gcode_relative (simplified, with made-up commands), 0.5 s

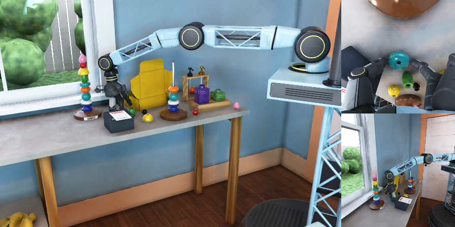R 951 148 24, -13 -3 -99, 30 -96 -1, 60, tips 0 -39 176, 30 125 157, 0 44 178, -30 124 157. Camera -100 1554 666, 44 -83 -35, -89 -46 -1

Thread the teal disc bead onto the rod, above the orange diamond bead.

G91 G1 X0.0 Y0.0 Z0.0 A0.0 B0.0 C0.0 S37.6
M100 (thumb) 0.0 17.9 -4.3
M100 (index) 0.0 -7.1 5.7
M100 (middle) 0.0 -21.9 -5.8
M100 (ring) 0.0 -7.2 6.2
